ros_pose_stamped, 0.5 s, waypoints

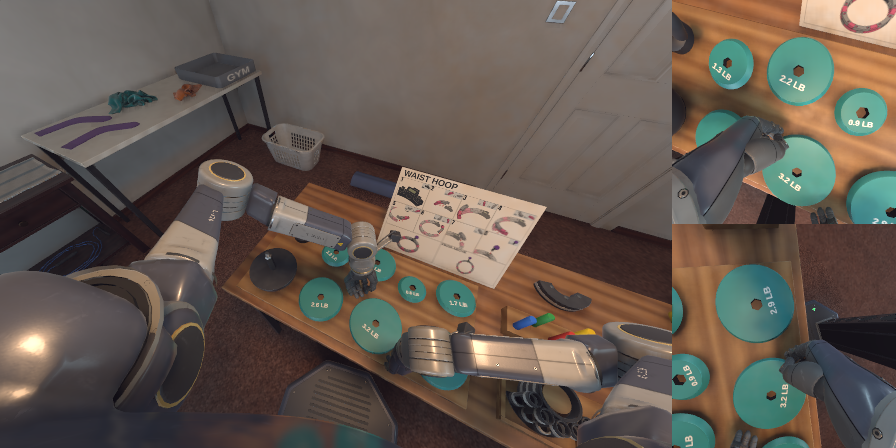R 279 -92 90, 61 38 -70, -58 -40 -71, 13, tips 23 78 101, 21 106 124, 4 106 125, -13 107 122, -28 104 102. L 364 -23 90, -49 -52 -70, -51 -49 71, 14, tips 23 -77 101, 21 -106 124, 4 -106 125, -13 -107 122, -28 -104 102. Base. Camera 107 19 736, 60 16 -78, 26 -97 0
right_pose: {position: {x: 0.2794, y: -0.0922, z: 0.0903}, orientation: {x: -0.814, y: 0.434, z: -0.194, w: 0.335}}
right_gripper: {position: 0.0135}
right_thumb: {thumb_x: 0.0229, thumb_y: 0.0777, thumb_z: 0.1010}
right_index: {index_x: 0.0210, index_y: 0.1059, index_z: 0.1241}
right_middle: {middle_x: 0.0040, middle_y: 0.1064, middle_z: 0.1253}
right_ring: {ring_x: -0.0125, ring_y: 0.1067, ring_z: 0.1216}
right_little: {little_x: -0.0281, little_y: 0.1045, little_z: 0.1021}
left_pose: {position: {x: 0.3639, y: -0.0233, z: 0.0897}, orientation: {x: 0.852, y: -0.356, z: -0.136, w: 0.359}}
left_gripper: {position: 0.0137}
left_thumb: {thumb_x: 0.0226, thumb_y: -0.0774, thumb_z: 0.1012}
left_index: {index_x: 0.0210, index_y: -0.1059, index_z: 0.1241}
left_middle: {middle_x: 0.0040, middle_y: -0.1062, middle_z: 0.1253}
left_ring: {ring_x: -0.0126, ring_y: -0.1069, ring_z: 0.1215}
left_little: {little_x: -0.0281, little_y: -0.1044, little_z: 0.1022}
base: {forward: 0.0000, left: 0.0000, turn_left: 0.000}

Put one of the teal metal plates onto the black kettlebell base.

right_pose: {position: {x: 0.2868, y: -0.0861, z: 0.0652}, orientation: {x: -0.814, y: 0.434, z: -0.193, w: 0.335}}
right_thumb: {thumb_x: 0.0228, thumb_y: 0.0774, thumb_z: 0.1013}
right_index: {index_x: 0.0211, index_y: 0.1056, index_z: 0.1243}
right_middle: {middle_x: 0.0039, middle_y: 0.1063, middle_z: 0.1253}
right_ring: {ring_x: -0.0126, ring_y: 0.1067, ring_z: 0.1216}
right_little: {little_x: -0.0282, little_y: 0.1043, little_z: 0.1022}
left_pose: {position: {x: 0.3546, y: -0.0301, z: 0.0644}, orientation: {x: 0.853, y: -0.356, z: -0.135, w: 0.359}}
left_thumb: {thumb_x: 0.0226, thumb_y: -0.0774, thumb_z: 0.1011}
left_index: {index_x: 0.0211, index_y: -0.1056, index_z: 0.1242}
left_little: {little_x: -0.0282, little_y: -0.1043, little_z: 0.1022}
base: {forward: -0.0002, left: 0.0001, turn_left: 0.000}
